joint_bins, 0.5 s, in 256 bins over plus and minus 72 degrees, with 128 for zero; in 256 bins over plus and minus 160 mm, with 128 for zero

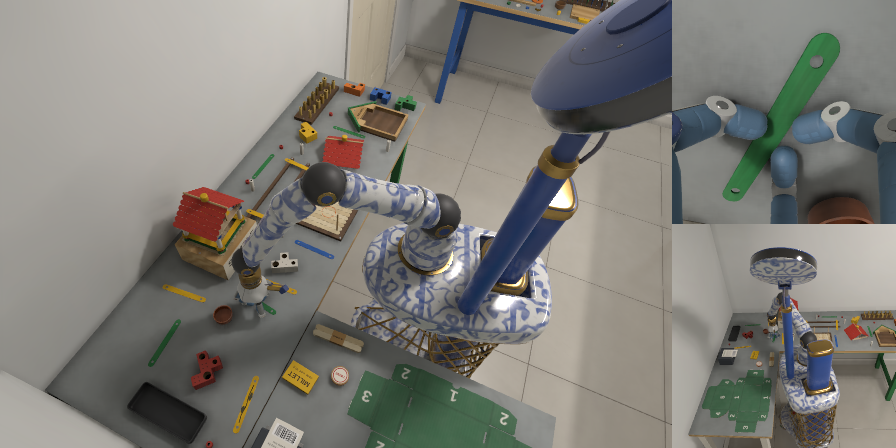R joints -19 55 2 92 -2 32 -44, 528 180 -1, 0 1 -100, 41 91 1, 19, tips 0 -21 132, 12 8 133, -15 9 132. Torso joints 584. Base. Camera 221 702 1183, 9 -59 -80, -98 -18 3

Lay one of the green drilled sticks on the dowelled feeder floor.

128 122 127 131 129 132 131 4 128 131 128 129 128 127 130 126 127 128 128 128 128
